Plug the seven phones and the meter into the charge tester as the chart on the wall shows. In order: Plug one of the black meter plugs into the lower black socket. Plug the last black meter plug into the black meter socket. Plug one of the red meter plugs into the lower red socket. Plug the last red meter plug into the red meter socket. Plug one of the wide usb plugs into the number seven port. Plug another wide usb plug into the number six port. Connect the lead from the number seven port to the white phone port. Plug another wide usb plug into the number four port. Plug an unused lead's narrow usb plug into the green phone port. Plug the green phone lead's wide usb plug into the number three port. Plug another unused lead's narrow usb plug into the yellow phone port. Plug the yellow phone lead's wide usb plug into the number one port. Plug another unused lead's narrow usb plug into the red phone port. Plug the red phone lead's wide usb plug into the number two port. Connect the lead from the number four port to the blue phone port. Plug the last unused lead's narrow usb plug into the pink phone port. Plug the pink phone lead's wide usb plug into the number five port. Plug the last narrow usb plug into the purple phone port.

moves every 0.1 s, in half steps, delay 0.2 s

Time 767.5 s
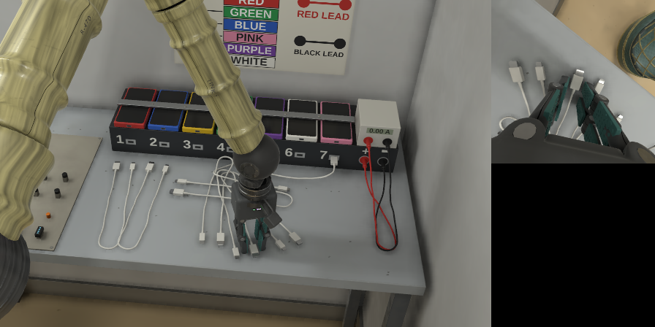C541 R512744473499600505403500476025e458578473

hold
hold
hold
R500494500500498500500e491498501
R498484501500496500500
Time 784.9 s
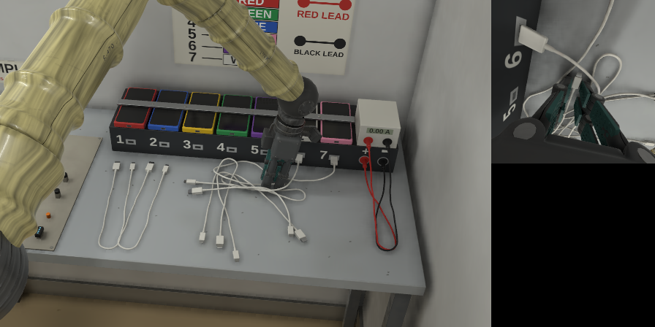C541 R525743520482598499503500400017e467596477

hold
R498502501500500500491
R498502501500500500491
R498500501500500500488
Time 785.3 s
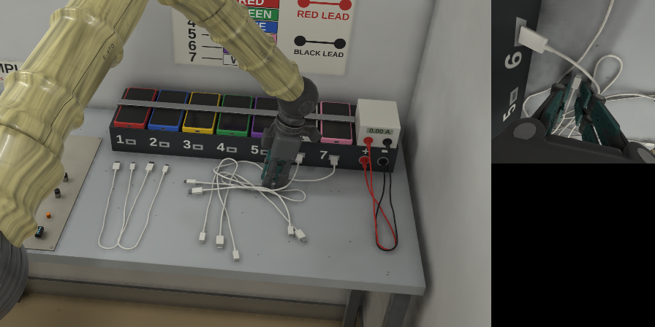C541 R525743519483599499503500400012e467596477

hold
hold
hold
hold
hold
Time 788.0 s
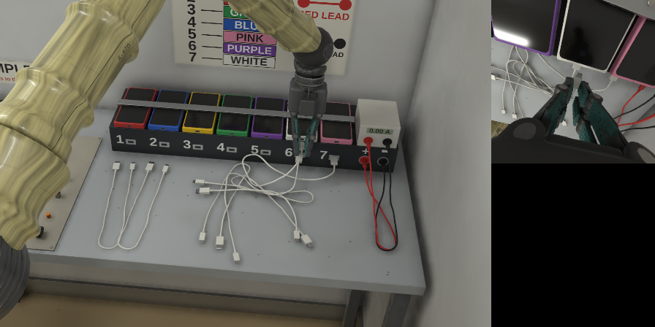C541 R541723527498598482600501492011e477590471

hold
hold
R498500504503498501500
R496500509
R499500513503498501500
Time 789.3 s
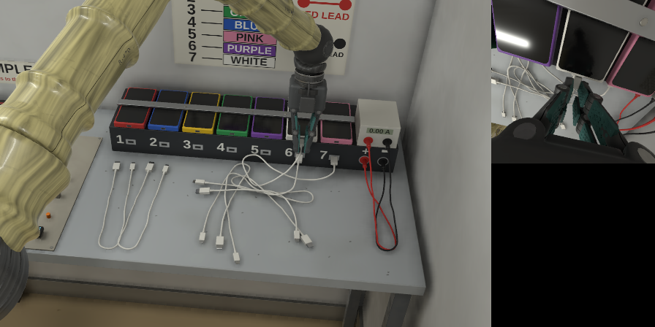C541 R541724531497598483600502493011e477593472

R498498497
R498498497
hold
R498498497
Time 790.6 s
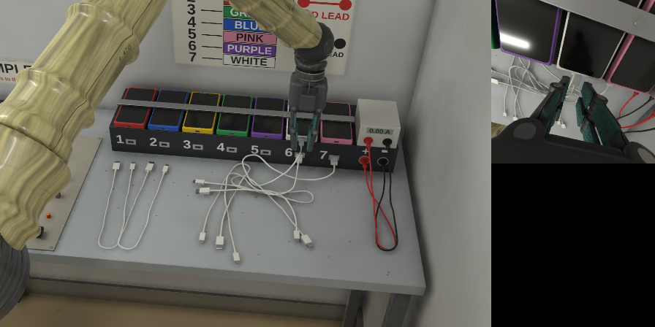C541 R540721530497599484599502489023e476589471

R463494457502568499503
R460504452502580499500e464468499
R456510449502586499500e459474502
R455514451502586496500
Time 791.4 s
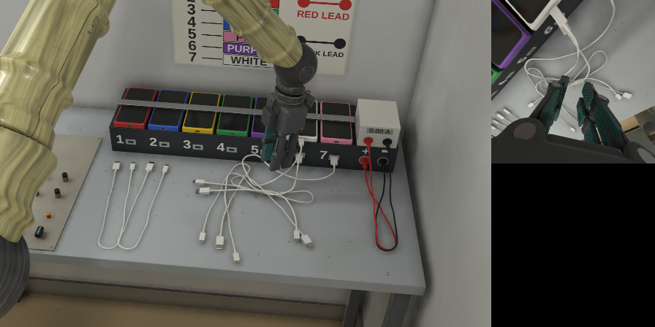C541 R523722510489599497532501405026e461575470

R455518451499586498503e452490507
R454518449499586498500e454492505
R455520448498586497500e465488501
R457520447498586497500e493476488
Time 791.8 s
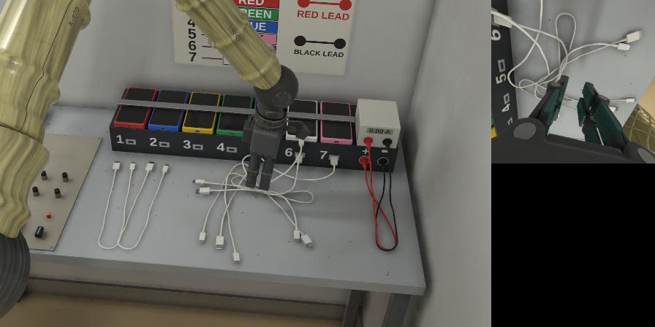C541 R514727499491600504467500406029e451573471

R456518449499586498500e495478489
R456520449497588499500e500480488
R455520451497586499500e495486492
R459518453497582499503e499486491
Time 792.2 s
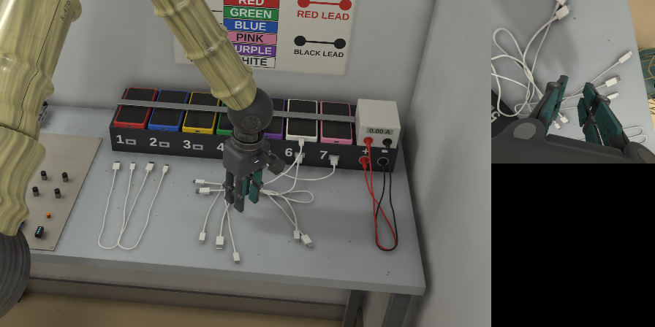C541 R504731488496600506416500446029e449568469

R463516457497572499500e506488491
R473510468497554499500e502494496
R483506480498534501500e492500503
R489504490498516501500e492504503
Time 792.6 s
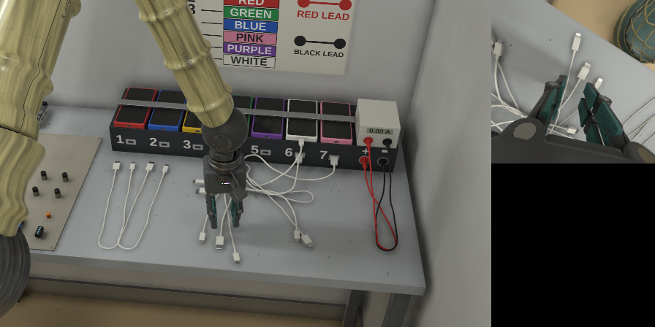C541 R497734479500600505400500496032e450566467

R496502498500504500500e497502502
hold
hold
R500510500504498500495
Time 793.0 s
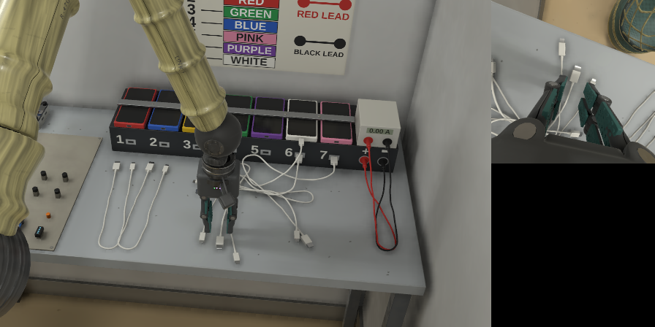C541 R496735478500600505400500503032e449566468

R498520501509498499490
R502530499510500501500
R501534497510500501500
R499526498
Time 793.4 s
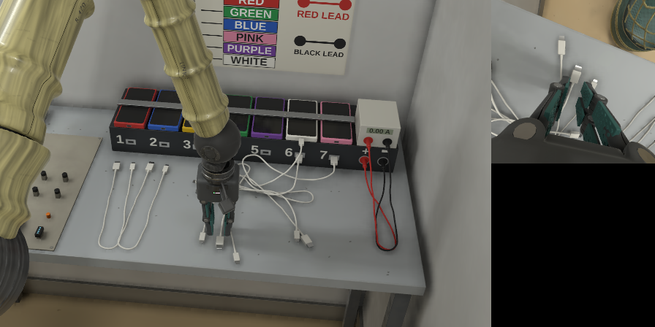C541 R495739478500600510400500503022e464565463

R497514499
R497506502
R499502498
R503502498500500500478
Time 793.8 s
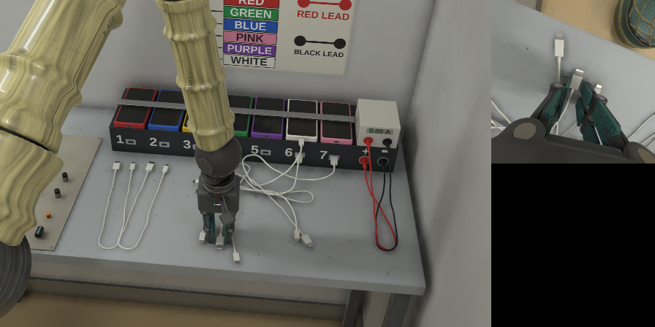C541 R495743478500599512400500503022e471568462

hold
hold
hold
R498500501
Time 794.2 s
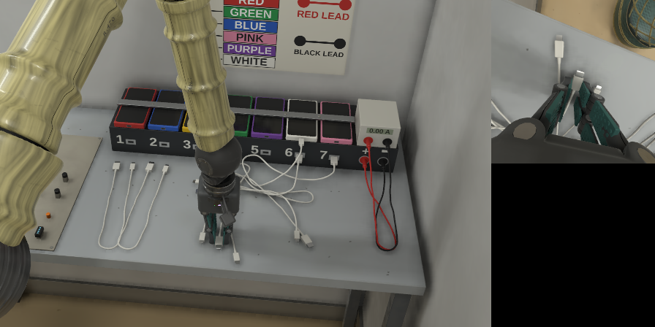C541 R496743478500599512400500503015e471568462

hold
hold
R498492501
R499482503e503484486
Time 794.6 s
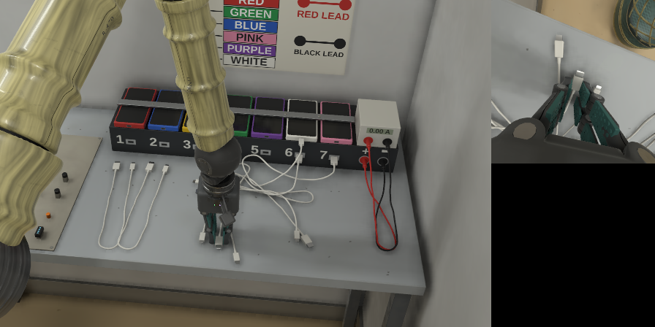C541 R495743478500599512400500503015e471568462

R500466500e488470484
R499454498500498500500e478462483
R498450504500490500500
R499454510497480499500
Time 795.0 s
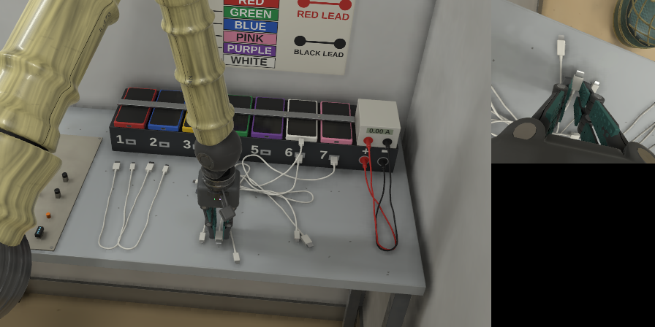C541 R495736478500599512400500502015e468562459

R502468518497462499500
R502482525497444499500
R503494531497428499500
R502502537496420498500
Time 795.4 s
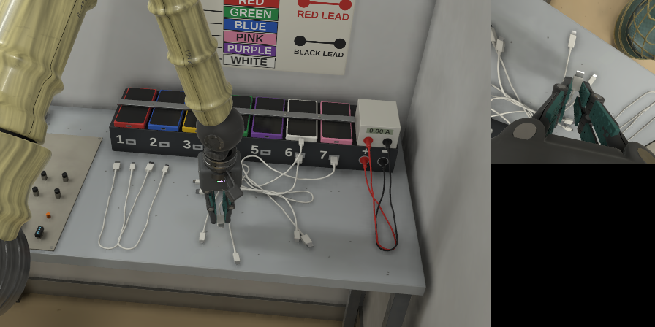C541 R496729482498599511403500475015e459558460

R501504539496418498500
R499504540496418498500
R501502539499418498500e499516510
R502502537499418498500
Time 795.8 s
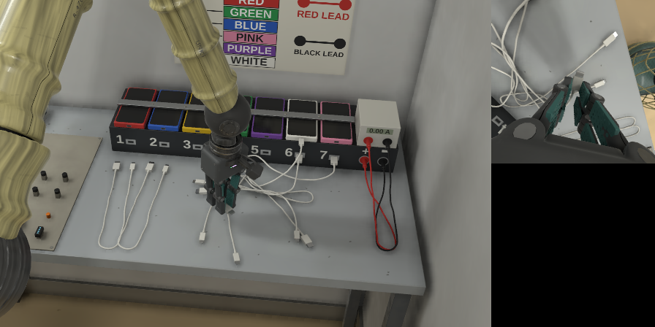C541 R496730490494600505436500423015e457562463

R503504536501416497500
R502504537500418496500
R503502538500418496500
R501502539501418497500
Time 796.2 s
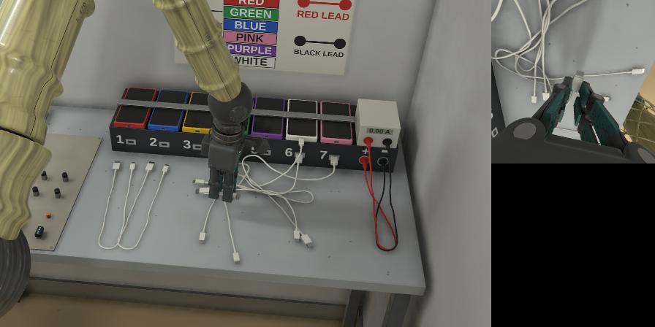C541 R497731498494600501493501400015e458564465

R503502538501418497500
R505504537501418497500
R503504538501418497500
R502502537502418499500
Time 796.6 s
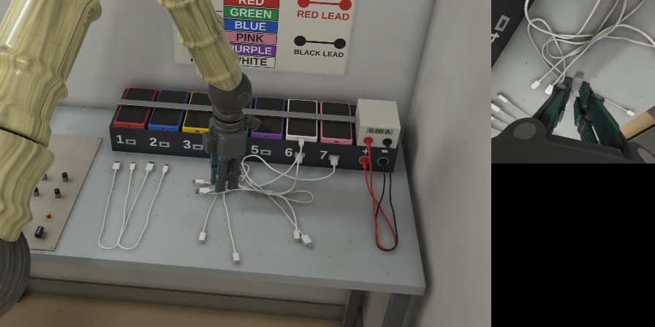C541 R497731506496600498553501415015e462567465

R500502538502418499500
R503502538503420498500
R501504539502430499500e524516501
R502504541502444499500e518518505
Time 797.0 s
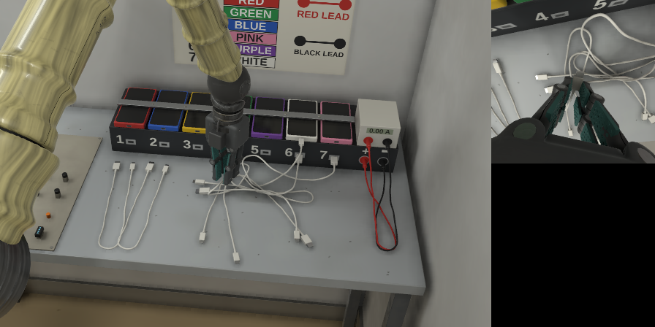C541 R498732514498600498592501462015e468569464

R503506546502464499500e511522510
R503506546500480500500e506524510
R501510539500492500500e501526513
R503512531e499522513
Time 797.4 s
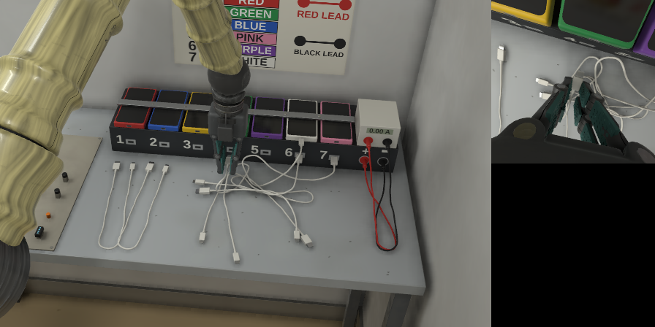C541 R499733524499600498600501491015e470574466

R501512521e499518510
R499512513e501516509
R500510507e500510504
R500506504e502506503
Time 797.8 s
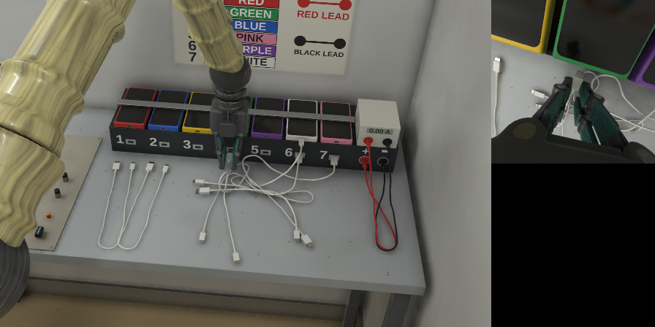C541 R499736529499600498600501492015e470578469

Re501504502
hold
hold
hold
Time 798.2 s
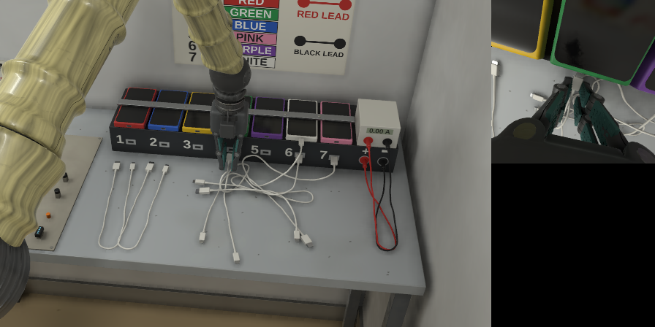C541 R499737529499600498600501492015e470579469

R502494503489498502500
R503492508481498503500
R501494509484500501500
R501498509493500500500
R501496509
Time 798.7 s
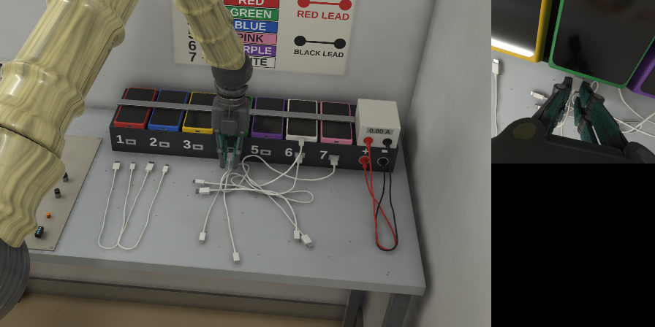C541 R499736530498599490600501493015e468582471

R500498512
R500500514
R501500516
R502500518
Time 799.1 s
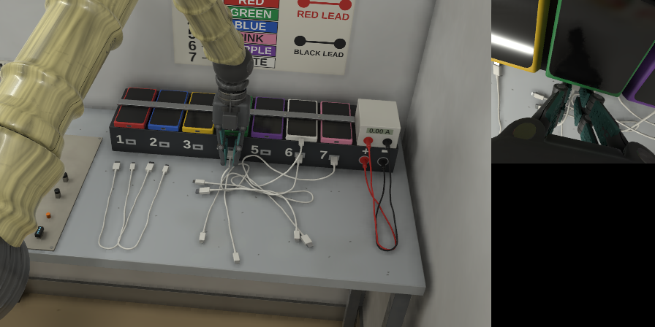C541 R500735532498599488600501493015e468584472

R500500519
R502500518
R500500512
R500500504
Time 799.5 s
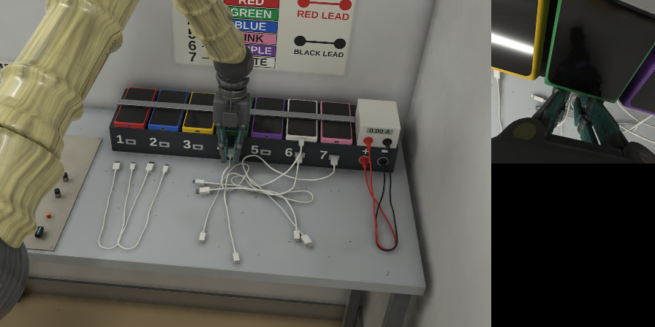C541 R500735534498599488600501492015e468585473

R500500500
hold
hold
R500500500500500500500
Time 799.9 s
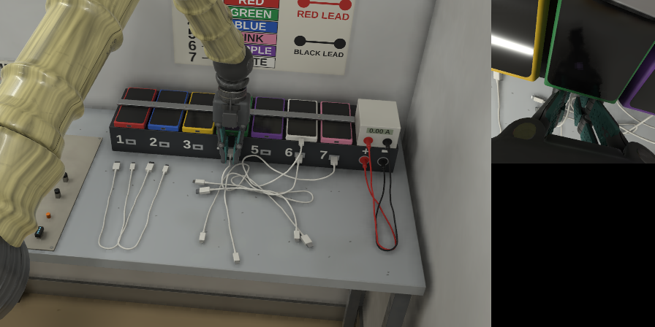C541 R500736534498599488600501493015e468584472

hold
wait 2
R500500500500500500512
hold
R500500500498500501500
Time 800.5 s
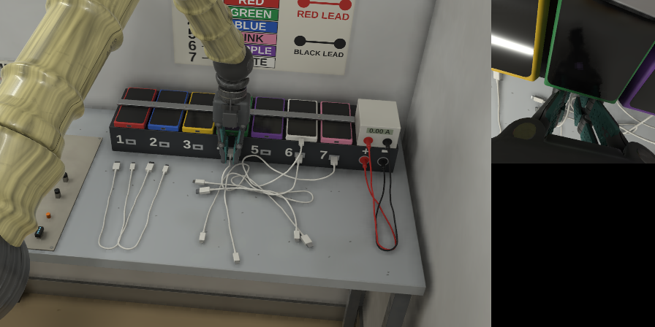C541 R500736534498599488600501493017e468584472

hold
hold
R499492498
R498484497500498500500
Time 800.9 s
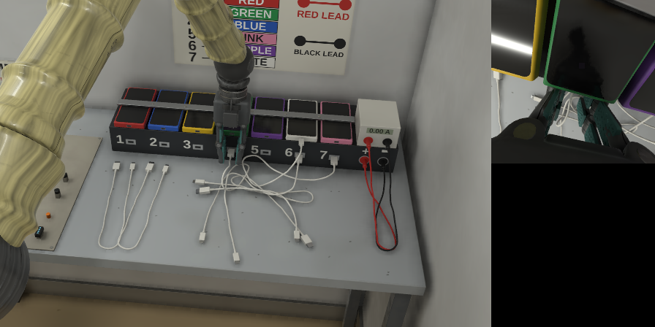C541 R500736534498599488600501493027e468585472

R496476493500488500500
R491472486500474500500
R486478481502452499500
R481488477502432499503
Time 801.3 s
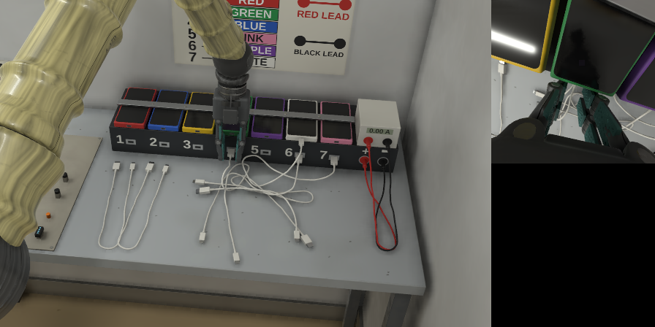C541 R499731532499599488600501502027e468580470

R477498474501418502500
R474502474501414502500
R475506471501412502500
R473506472501412502500
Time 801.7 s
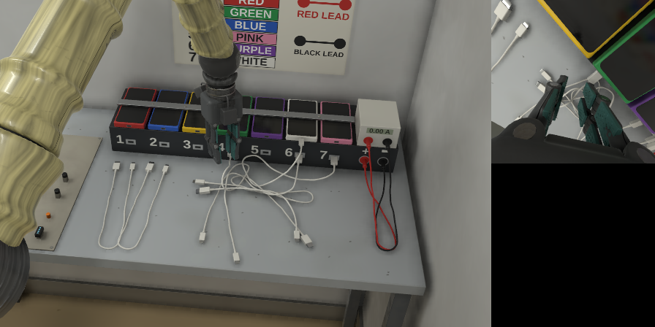C541 R494730527505599491582501557030e471574466

R474512474501416502500
R475518475501422502500
R483518480499442503500
R488516489499462503500
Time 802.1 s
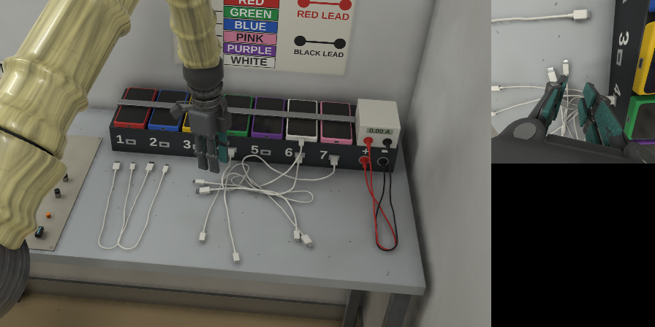C541 R489733521508600497532500595030e476571462

R494510494500480500500
R496504498500494500500
hold
hold
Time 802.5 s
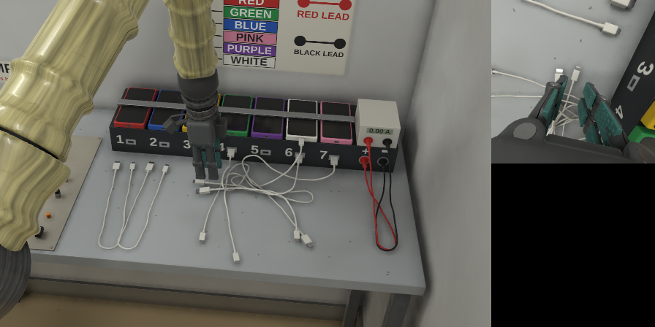C541 R487735520508600498514501599030e478572462

R502508499500500496495
R499518498499500491488
R497528499498500489500
R497532499499500491500
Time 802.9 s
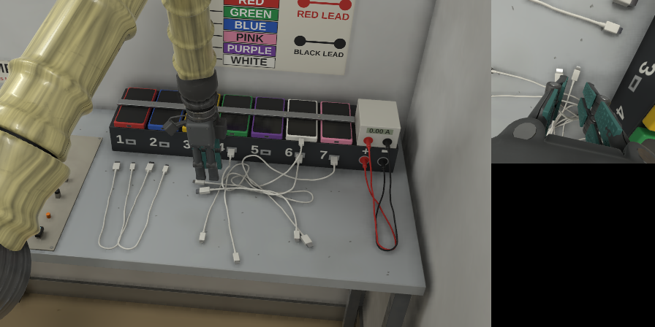C541 R487737520511599498514501599019e474573464

R500526500501498494500
R502516499
hold
R497502499
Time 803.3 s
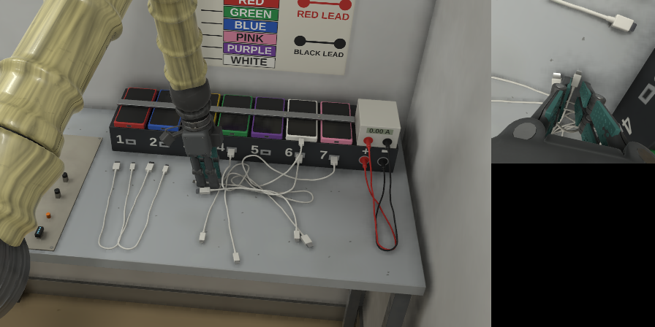C541 R487742519515599498514500599018e469577469

R498500501499500498482
hold
hold
hold
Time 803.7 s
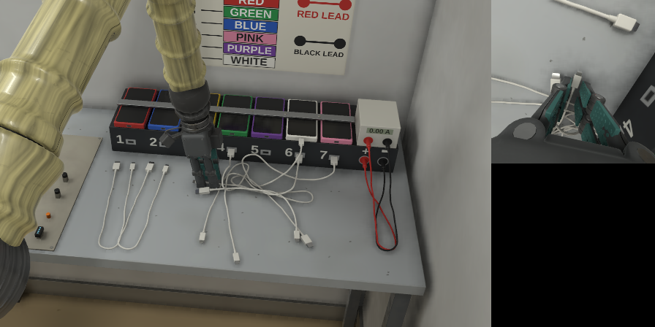C541 R487743519516599497514500599011e468577469

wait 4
R498500501
hold
hold
hold
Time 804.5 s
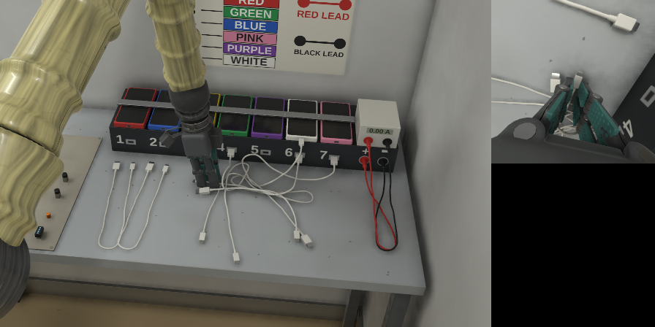C541 R487743520515599498514500599011e468577469

R500492500
R500482500
R500468500500504500500
R502458499501510502500
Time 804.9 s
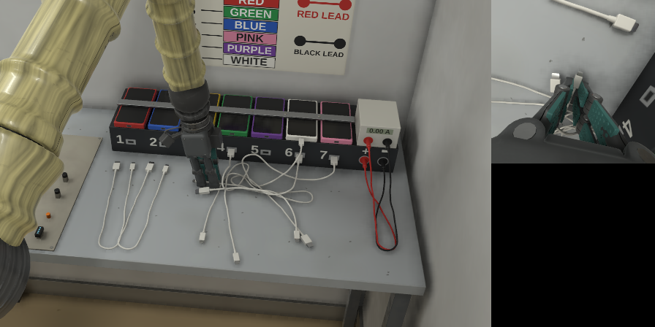C541 R487742520516599498514500599011e468576468

R504454500501522502500
R511458498499538503500
R515468498500558504500
R519476497502574506500
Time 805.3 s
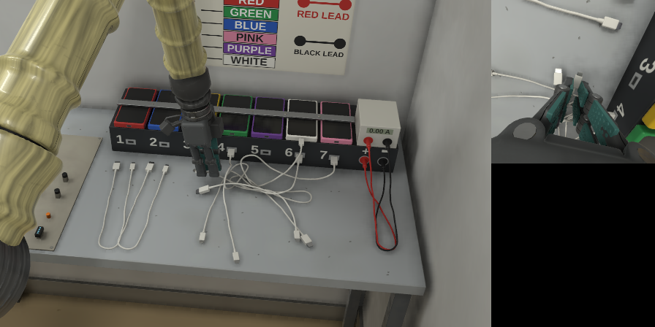C541 R488733520514599496526500597011e468569464

R521480499503580505500
R521478499505582504500
R522478498505582504500
R521480499505580504500
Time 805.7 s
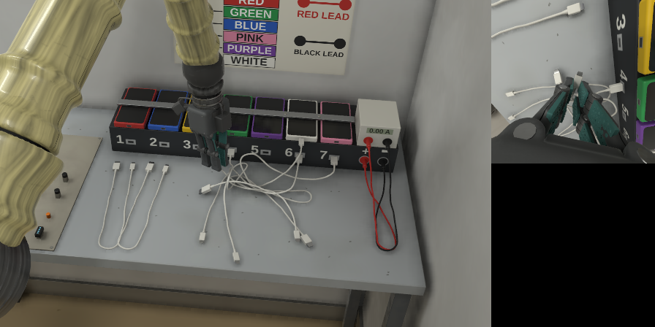C541 R492728519507599492573500569011e470567462

R522482501507578503500
R520482506506570501500e486492500
R517486515503554501500
R510492527503536501500
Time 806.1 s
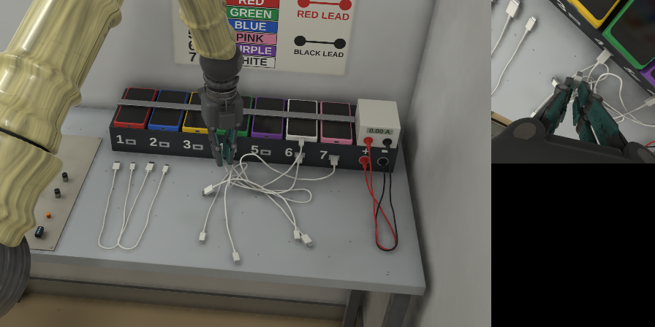C541 R497724519500600494599501516011e470565461

R507500533502520499500
R505504537
R501506532
R500508523
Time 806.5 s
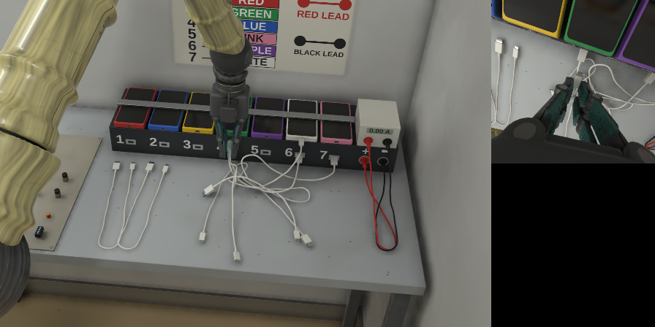C541 R499723525499600495600501492011e468569464

R500508514
R500504507
hold
hold
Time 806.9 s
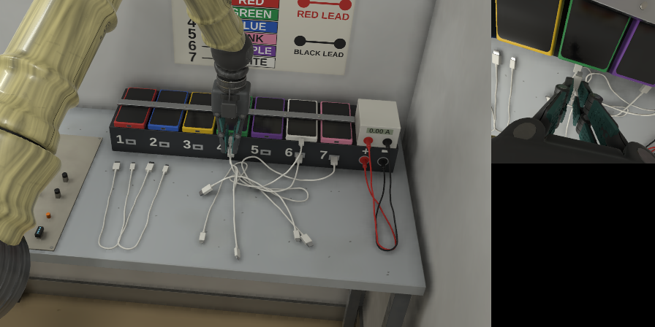C541 R500724530499600495600501492011e467571466

R500500500
hold
hold
hold
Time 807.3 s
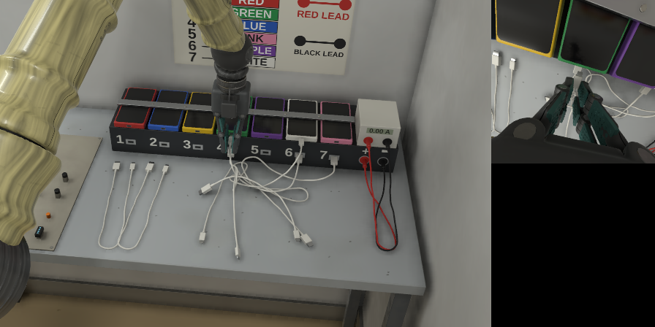C541 R500724530499600495600501492011e468571466

hold
R499496503494502502500
R499494506487502501500
R497496507488500500500
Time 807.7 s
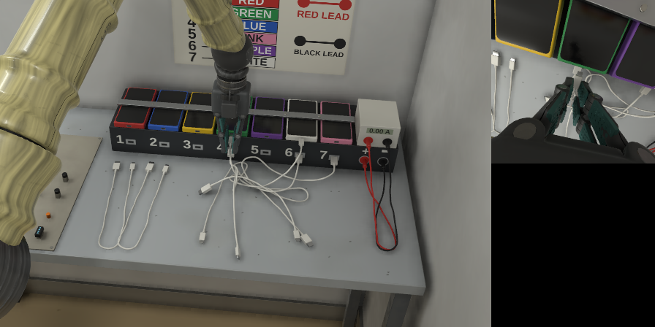C541 R500724530499600495600501492011e467572466

R498498508
R500498507
R501498509
R500498512500500500500
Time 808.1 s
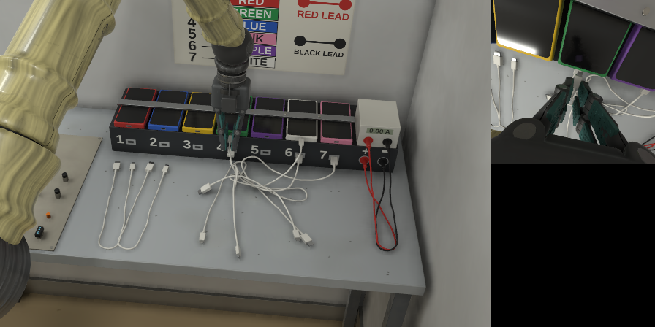C541 R499724532498599489600501492011e466574468

R501498513
R501498516
R502500518
hold
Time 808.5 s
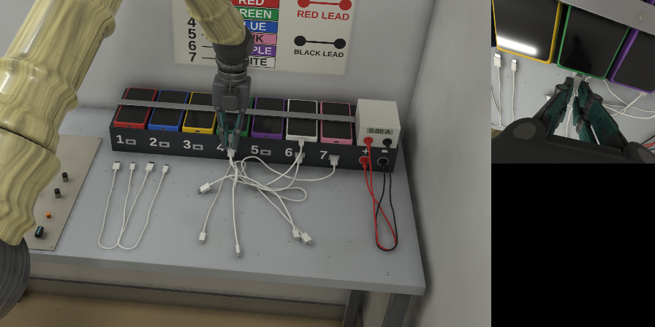C541 R500724533498599487600501492011e465576469

hold
R499500503
R499500498
R498498497
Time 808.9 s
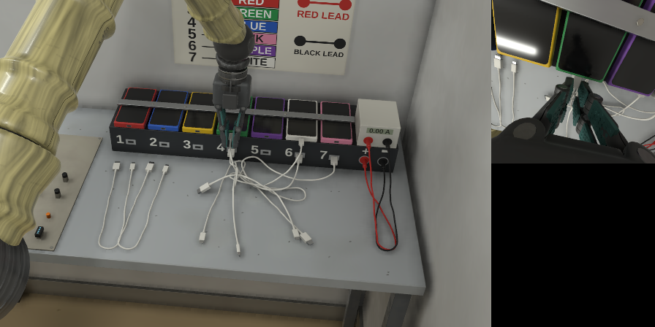C541 R500724534498599487600501492011e465576469

hold
hold
hold
hold
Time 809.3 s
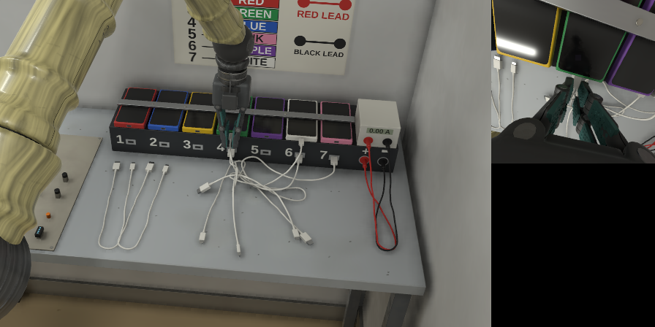C541 R500724534498599488600501491011e465575469

R499498498500500500512
R500498500
R500492500
R499484498500498500500
